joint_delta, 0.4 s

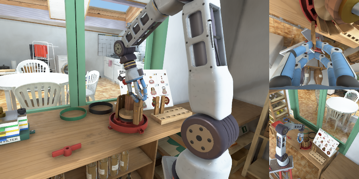R joints 48 11 116 -9 77 74, 479 -281 195, -38 19 -91, -46 -89 1, 4, tips 19 -9 146, 18 10 146, -18 5 145, -18 -6 145. Torso joints 427. Camera 498 414 437, 2 -96 -28, -100 -4 7

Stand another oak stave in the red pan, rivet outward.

R476598359612552706496t500512495i500482492m500484492r500516492
